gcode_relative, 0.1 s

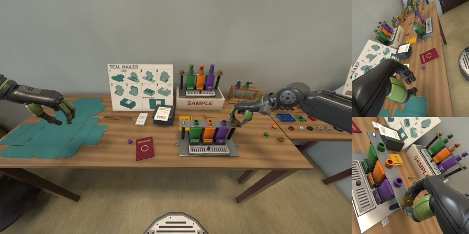R 493 -289 137, -1 0 -100, 82 57 -1, 19, tips 12 30 124, 24 65 125, 6 62 125, -10 41 60, -21 39 54. L 399 398 238, 0 0 -100, -47 88 0, 14, tips 15 -32 124, 23 -61 126, 7 -61 125, -10 -40 66, -21 -39 59. Base. Head 0 43. Camera 104 0 530, 73 0 -68, 0 -100 0

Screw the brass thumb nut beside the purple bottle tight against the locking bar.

T1 G91 G1 X-0.6 Y-0.3 Z0.2 A0.1 B0.5 C-8.6 S4.2
T1 M100 (ring) 0.1 0.9 -1.7
T1 M100 (little) -0.4 1.0 -1.2
